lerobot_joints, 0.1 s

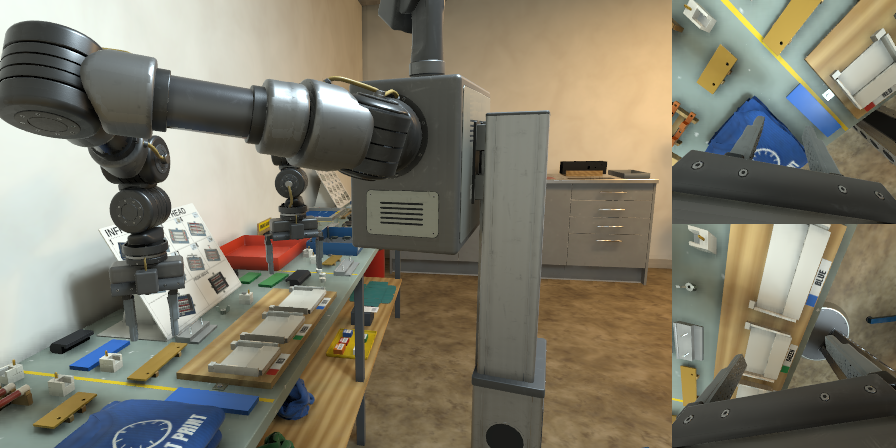R joints 106 8 -119 123 -60 0 69, 397 -91 147, 0 0 -100, -75 -66 0, 110. L joints 108 48 -124 123 -67 0 -67, 431 334 146, -1 0 -100, -74 -67 0, 54. Torso joints 834. Base. Camera -164 881 461, 41 -89 -18, -91 -41 -2
{"right_j1.pos": 106.1, "right_j2.pos": 8.5, "right_j3.pos": -118.5, "right_j4.pos": 123.1, "right_j5.pos": -59.9, "right_j6.pos": -0.1, "right_j7.pos": 69.1, "right_grip.pos": 100, "left_j1.pos": 107.7, "left_j2.pos": 48.1, "left_j3.pos": -123.9, "left_j4.pos": 122.5, "left_j5.pos": -66.6, "left_j6.pos": -0.5, "left_j7.pos": -67.4, "left_grip.pos": 49, "t1.pos": 834.2, "forward.pos": 0.0, "left.pos": 0.0, "turn_left.pos": 0.0}

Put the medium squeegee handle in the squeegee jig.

{"right_j1.pos": 106.2, "right_j2.pos": 8.4, "right_j3.pos": -118.5, "right_j4.pos": 123.3, "right_j5.pos": -59.9, "right_j6.pos": -0.1, "right_j7.pos": 69.2, "right_grip.pos": 100, "left_j1.pos": 107.8, "left_j2.pos": 48.1, "left_j3.pos": -123.9, "left_j4.pos": 122.7, "left_j5.pos": -66.6, "left_j6.pos": -0.6, "left_j7.pos": -67.2, "left_grip.pos": 49, "t1.pos": 834.2, "forward.pos": 0.0, "left.pos": 0.0, "turn_left.pos": -7.2}
